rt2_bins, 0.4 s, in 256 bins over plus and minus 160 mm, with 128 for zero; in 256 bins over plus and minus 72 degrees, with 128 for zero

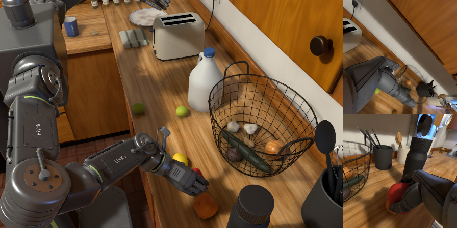R 428 -388 168, 48 25 -84, 52 -85 5, 55, tips 13 8 105, 17 77 105, 3 75 105, -10 70 102, -23 73 92. L 461 128 476, 35 -91 -23, -79 -42 44, 81, tips 13 10 103, 18 -89 104, 3 -89 105, -11 -90 102, -24 -88 86. Camera 237 -824 873, 20 69 -69, 96 -28 -1

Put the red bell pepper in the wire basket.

0 169 145 171 135 131 137 128 128 128 128 128 128 128 128 128 128 128 128 128 128 128 128 128 128 128 128 128 128 0 128 128 128 128 128 128 128 128 128 128 128 128 128 128 128
